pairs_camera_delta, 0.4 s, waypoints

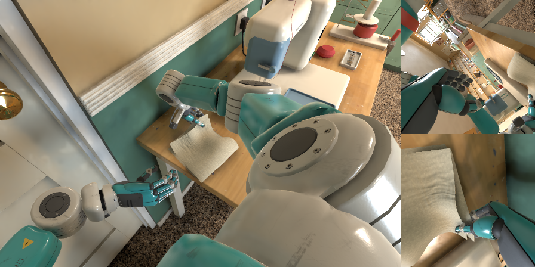R -2 -27 595, 73 52 44, -49 -6 87, 0, tips 10 22 84, 16 32 82, 5 32 85, -9 31 81, -18 30 72. L -71 77 389, 44 -52 73, -89 -36 27, 30, tips 10 -11 82, 14 -51 83, 3 -51 83, -8 -51 80, -18 -53 72. Head -55 52. Camera 1253, 0 -61 -79

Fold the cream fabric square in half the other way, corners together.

R: position x=-2 y=+0 z=+4 rotation rx=-0.2 ry=-0.1 rz=-0.1 thumb thumb_x=+1 thumb_y=+25 thumb_z=-9 index index_x=-4 index_y=-10 index_z=-4 middle middle_x=-2 middle_y=-7 middle_z=-4 ring ring_x=+1 ring_y=-2 ring_z=-1 little little_x=+0 little_y=+1 little_z=+0 | L: position x=+0 y=+0 z=+0 rotation rx=+0.2 ry=-0.3 rz=-0.4 grip=+1 thumb thumb_x=+0 thumb_y=+0 thumb_z=+0 index index_x=+0 index_y=+0 index_z=+1 middle middle_x=+0 middle_y=-1 middle_z=+0 ring ring_x=+0 ring_y=+1 ring_z=+1 little little_x=+0 little_y=+0 little_z=+0 | head pan=-0.1 tilt=-0.1
